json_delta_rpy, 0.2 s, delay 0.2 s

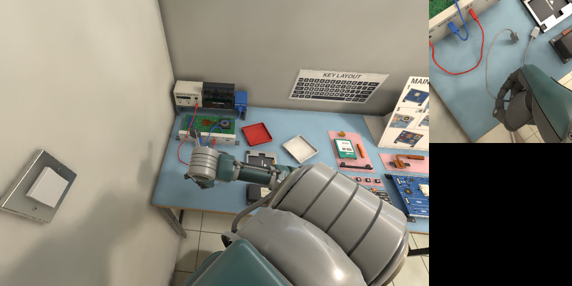R 375 -183 90, 47 46 -75, -23 -76 -61, 0, tips 18 38 107, 19 51 109, 6 45 63, -10 43 56, -22 42 51. Base. Head -42 55. Camera 104 -53 719, 42 -38 -82, -67 -74 0

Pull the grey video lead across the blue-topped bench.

{"arm": {"position": {"x": 5.5, "y": 17.3, "z": -19.2}, "rotation": {"roll": -4.6, "pitch": -0.1, "yaw": -1.1}}}
